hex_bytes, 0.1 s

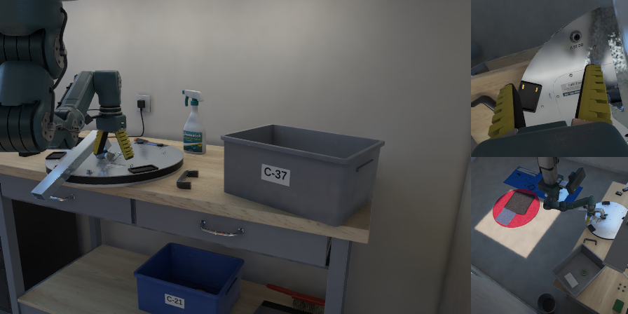R -380 307 1104, 0 100 0, -93 0 37, 92. Base. Camera 398, 1 26 97, 100 -3 0

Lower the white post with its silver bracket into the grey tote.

80D8007ED8007D5800004800800800
